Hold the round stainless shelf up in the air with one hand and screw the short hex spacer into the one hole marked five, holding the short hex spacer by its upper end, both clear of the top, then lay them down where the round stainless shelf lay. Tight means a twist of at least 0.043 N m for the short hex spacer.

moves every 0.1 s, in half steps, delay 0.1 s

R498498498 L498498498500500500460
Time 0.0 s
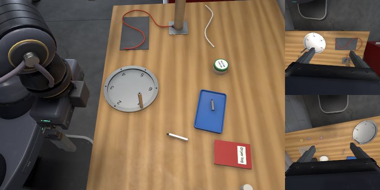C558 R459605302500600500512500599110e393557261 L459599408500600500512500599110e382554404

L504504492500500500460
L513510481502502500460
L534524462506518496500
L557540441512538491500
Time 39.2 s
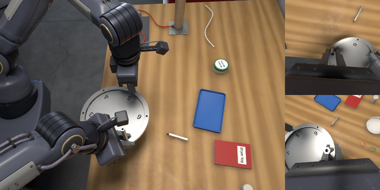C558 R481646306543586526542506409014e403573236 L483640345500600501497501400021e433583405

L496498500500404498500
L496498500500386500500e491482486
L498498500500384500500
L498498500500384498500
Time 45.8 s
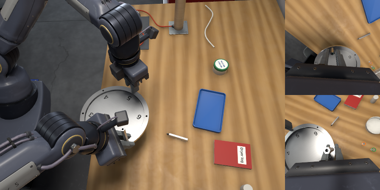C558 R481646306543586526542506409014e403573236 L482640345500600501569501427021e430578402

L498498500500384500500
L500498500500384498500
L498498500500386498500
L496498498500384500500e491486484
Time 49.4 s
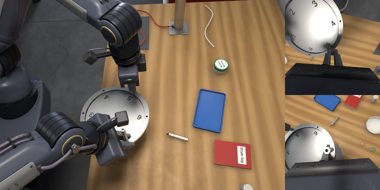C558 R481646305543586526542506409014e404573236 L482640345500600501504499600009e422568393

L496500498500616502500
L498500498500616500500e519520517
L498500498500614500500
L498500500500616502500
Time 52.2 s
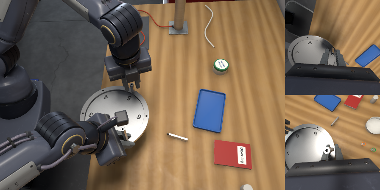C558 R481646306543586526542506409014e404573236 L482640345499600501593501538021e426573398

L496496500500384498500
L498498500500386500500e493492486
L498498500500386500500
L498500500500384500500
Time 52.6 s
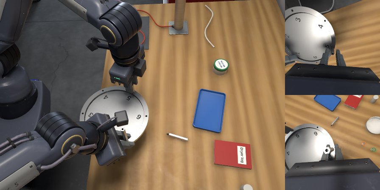C558 R481646306543586526542506409014e404573236 L482640345499600500529500596021e423569395

L498498500502386498500
L498498500502384498500
L498498500500386500500e495492486
L498498500500382500500
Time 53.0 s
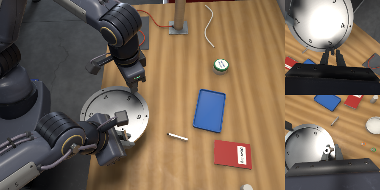C558 R481646305543586526542506409014e403573236 L482640344500600501446499584021e421566390

L498498500500384500500
L496498500500386498500
L496498500502388498500
L498498500502384500500
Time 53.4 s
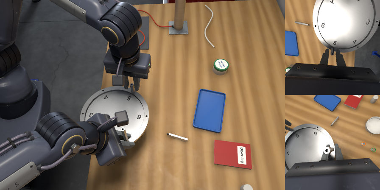C558 R481646305543586526542506409014e404573236 L482640345499600500401499513021e418564387

L500498500500394500479e497498486
L498500500500436498500
L496498502500478498500
L496498500500496500500
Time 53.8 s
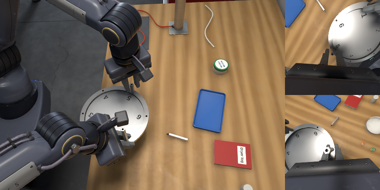C558 R481646306543586526542506409014e404573236 L482640344500600500412500453016e417563384

hold
hold
L498498500500508500500
L498498500500550500500
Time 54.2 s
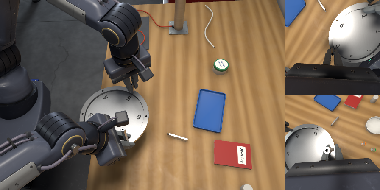C558 R481646305543586526542506409014e403573236 L482640344499600501412500453009e417563384

L498498500500592500500
L498500500500610500500
L496500500500614502500
L496500500500614502500e517514521
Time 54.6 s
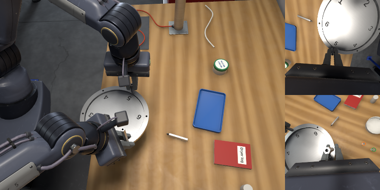C558 R481646305543586526542506409014e403573236 L482640344500600501402500518009e418564386

L498498500500616500500
L498500500498614500500
L498500500500614502500
L498498500500614502500
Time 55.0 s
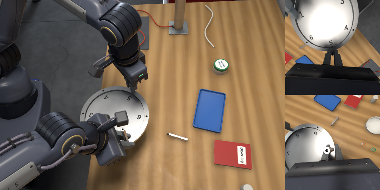C558 R481646305543586526542506409014e404573236 L482640344500600500452499588009e420566391

L498498500498614500500
L496498500498616500500e515518519
L496500500500616500500
L498500498500614500500
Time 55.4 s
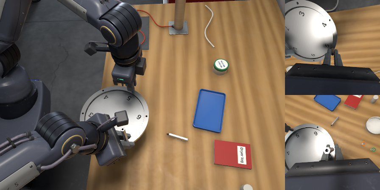C558 R481646305543586526542506409014e403573236 L482640345500600501536499593009e423569394

L498498498500614502500
L498498498500614502500e519522517
L498500498498614500500
L496500500498614500500
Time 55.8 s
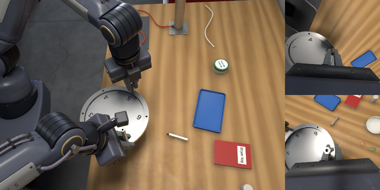C558 R481646305543586526542506409014e403573235 L482640345499600501594500533009e426573398

L496500498500616500500
L498500498500614500500
L498500498500614502500e519528513
L496498500500614502500
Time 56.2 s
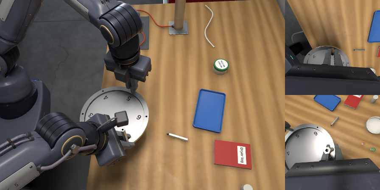C558 R481646305543586526542506409014e403573235 L482640345500600501586501449009e428576401

L496500498498616500500
L498498498498616500500
L498500498498608502512e521528511
L498500498500566500500
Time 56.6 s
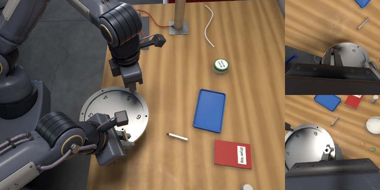C558 R481646305543586526542506409014e403573236 L482640345499600501517501401009e431581404

L496500500500524500500
hold
L498498500
hold
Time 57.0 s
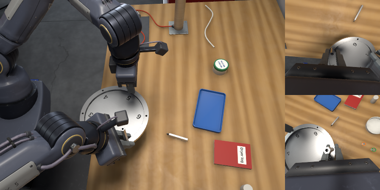C558 R481646306543586526542506409014e404573236 L482640345499600501497501400021e433583405

hold
hold
L498498500500452500500
L498498500500404500500
L496498500502386498500e487482489
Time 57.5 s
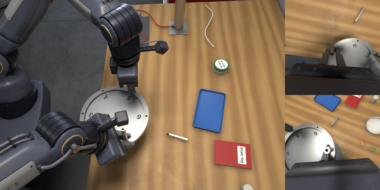C558 R481646306543586526542506409014e404573236 L482640344499600501512501401021e432582404

L496498500502384498500
L498498502500384500500
L498498500500386500500
L496498500502386500500
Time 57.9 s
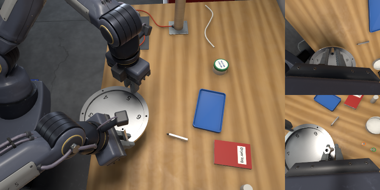C558 R481646306543586526542506409014e403573236 L482640345499600501583501445021e429578402

L496498500502386500500e491484486
L498498500500384498500
L498500500500384498500
L498498500502384500500
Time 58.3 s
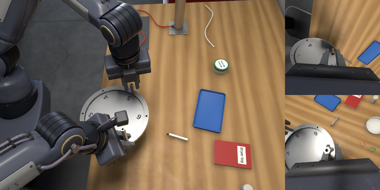C558 R481646306543586526542506409014e404573236 L482640345499600500596501528021e426573399

L498496500502382500500e493490484
L498498500500384500500
L496498500500384500500
L498498500502386498500
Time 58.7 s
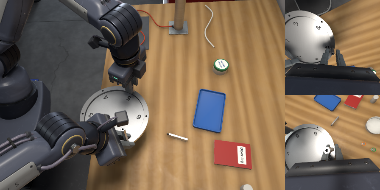C558 R481646306543586526542506409014e404573236 L482640345499600500540500592021e424570395

L498498500502386498500
L498498500500384500500
L498498500500384500500
L498498500500386498500e495492486
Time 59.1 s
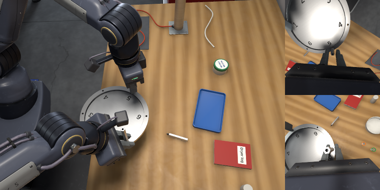C558 R481646306543586526542506409014e403573236 L482640345499600501455499589021e421566391

L496498500502386498500
L496498500502384500500
L498498500500384500500
L498498500500384498500
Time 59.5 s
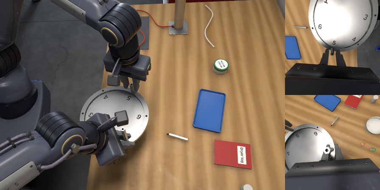C558 R481646306543586526542506409014e404573236 L482640345499600501403499524021e419564387

L498500500500392498479
L498498500500432500500
L498498500500476500500
hold
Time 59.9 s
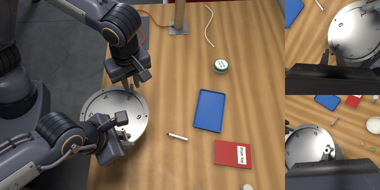C558 R481646305543586526542506409014e404573236 L482640345499600500411499454021e417562383

hold
hold
L498498500500510500500
L498498500500550500500e511508512
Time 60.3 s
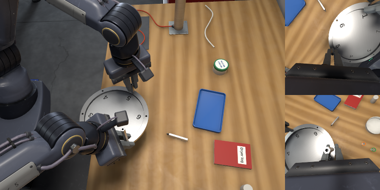C558 R481646305543586526542506409014e404573236 L482640345499600500412499452009e417562383

L498498500500592500500
L498498502500610500500
L496500500498614500500
L496500500498614500500
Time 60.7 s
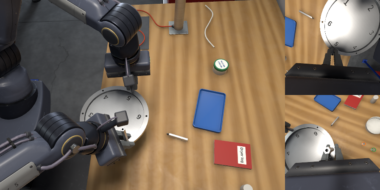C558 R481646306543586526542506409014e403573236 L482640345499600501400499508009e418564386

L498498500500616500500e517516519
L498498500500614500500
L498500500498614502500
L498500500498614502500
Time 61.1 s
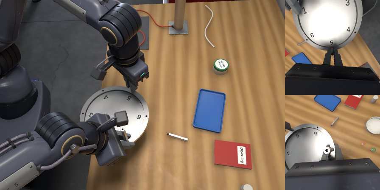C558 R481646305543586526542506409014e403573236 L482640345500600501442499581009e421566391

L498498500500614500500
L496498500500612500500
L496498500498616500500e517520519
L498500500498616500500
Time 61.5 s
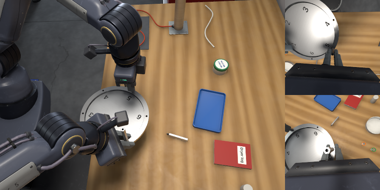C558 R481646305543586526542506409014e403573235 L482640345499600501524499597009e423569394

L498500500498616500500
L498498498500614500500
L496498498500616500500e519522515
L498500498498616500500
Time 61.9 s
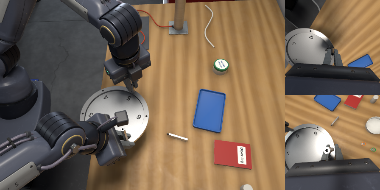C558 R481646305543586526542506409014e403573236 L482640345499600501590500544009e425572398

L498500500498614500500
L498500498498618500500
L496498498500616500500
L496498498500616500500e521526513
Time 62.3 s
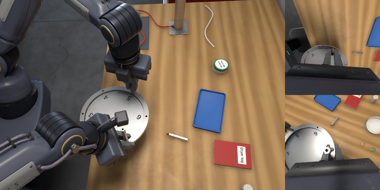C558 R481646305543586526542506409014e403573236 L482640345499600500591501459009e428577401

L496500498498614500500
L498500500498616500500
L498500500500608500512
L498498500500566500500
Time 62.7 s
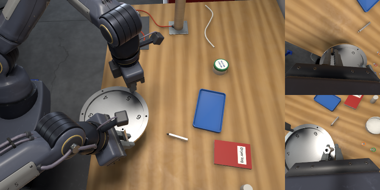C558 R481646305543586526542506409014e403573236 L482640345499600500527500404009e432581404

L498498498500522500500
L498498500500504500500
hold
hold
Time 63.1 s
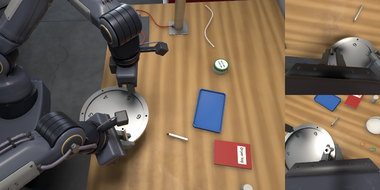C558 R481646306543586526542506409014e404573236 L482640345499600501497500400021e433583405

hold
hold
L496498500500452500500e500498496
L496498500500402500500
L496498500502386500500
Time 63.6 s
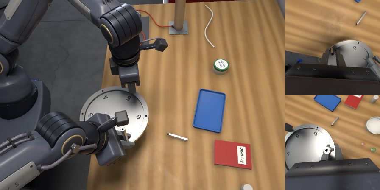C558 R481646306543586526542506409014e404573236 L482640345499600500522501402021e432583405

L496498500502384500500
L498498498502386498500e489482486
L498498500502386498500
L496498500500386500500
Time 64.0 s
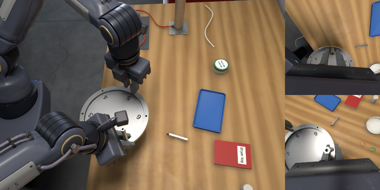C558 R481646306543586526542506409014e403573236 L482640345499600501589501454021e429577402

L496498500500384500500
L498498500502386500500
L498498498502386500500e493488484
L498498498500384500500
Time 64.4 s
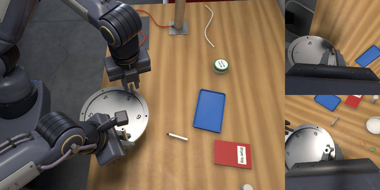C558 R481646306543586526542506409014e403573236 L482640345499600501592501539021e426573398

L498500500500384498500
L498498500502386498500
L498498500502384500500
L498498500500386500500e495492486
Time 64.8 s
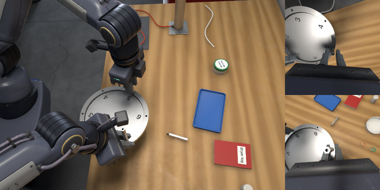C558 R481646306543586526542506409014e404573236 L482640344499600501530500595021e423569395

L498498500500384500500
L498498502502384500500
L498498500502384500500
L498498500502384498500
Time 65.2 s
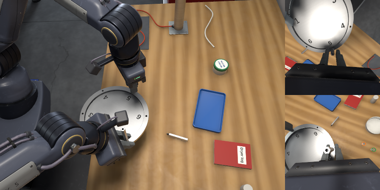C558 R481646306543586526542506409014e404573236 L482640345499600501445499584021e421567391

L496498500502386498500
L496498500500384500500e493494486
L498498500500386500500
L498498500502386498500
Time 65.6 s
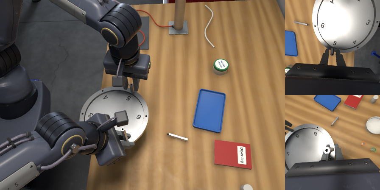C558 R481646306543586526542506409014e404573236 L482640345499600500401498513021e419564387

L498498498502392498479
L498498500500432500500
L498498502500478500500
L498500502500496500500
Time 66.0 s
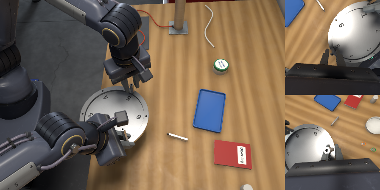C558 R481646305543586526542506409014e403573236 L482640344499600500412499452021e417563383

hold
hold
L496498500500508500500
L496498500500550500500
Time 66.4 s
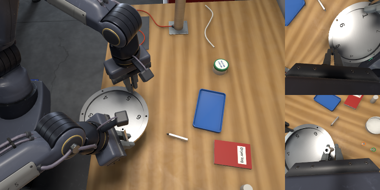C558 R481646305543586526542506409014e403573236 L482640345499600500412499452009e417563383

L498498500498592500500
L498498500498610500500e515512521
L498498500498612500500
L496500500498616500500
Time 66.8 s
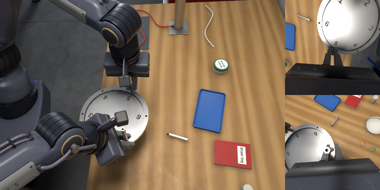C558 R481646305543586526542506409014e403573236 L482640345499600501402499519009e418564386

L498500498498614500500
L498498498498616500500
L498498500498612500500e517516519
L496498500498614500500
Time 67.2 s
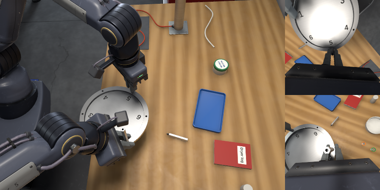C558 R481646305543586526542506409014e403573236 L482640345499600500451499587009e420566390

L498500500498614500500
L498498498500616500500
L498498498500616500500
L496500498498614502500e519522519
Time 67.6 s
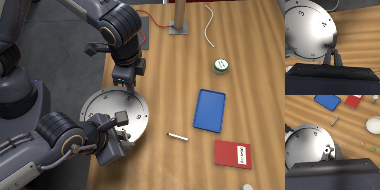C558 R481646305543586526542506409014e403573236 L482640345499600501535500594009e423569394

L496500500498614502500
L498498500500616500500
L498498500500616500500
L498500498498616500500e519524515
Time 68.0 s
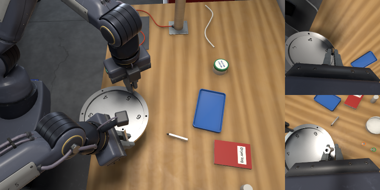C558 R481646305543586526542507409014e404573235 L482640345499600501594501534009e425572398

L496500498498616500500
L496500500498614500500
L496500498500614500500
L498500498500616500500e521528513
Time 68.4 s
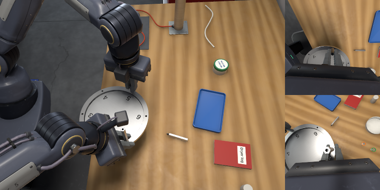C558 R481646305543586526542506410014e403573235 L482641345499600500587501450009e428577402

L498500498498616500500
L498500500498614500500
L496498500498606500512
L496498498500568500500
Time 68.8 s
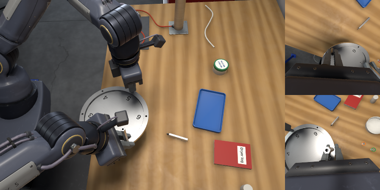C558 R481646305543586526542506409014e403573236 L482641345499600500517500402009e432582404

L498500498
L498498500500504500500
hold
L498498500
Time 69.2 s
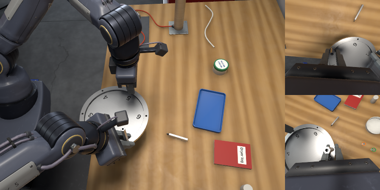C558 R481646306543586526542506409014e403573236 L482641344499600501497500400021e433583405

hold
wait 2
L498498500500450500500e500498498
L498498502500402500500
L498498500502388500500
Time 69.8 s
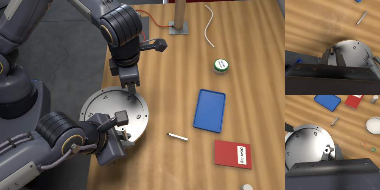C558 R481646306543586526542506409014e403573236 L482641345499600500523500403021e432583405

L496498500502384500500
L496498500502386498500e487482487
L498498502502386498500
L498498500500386500500
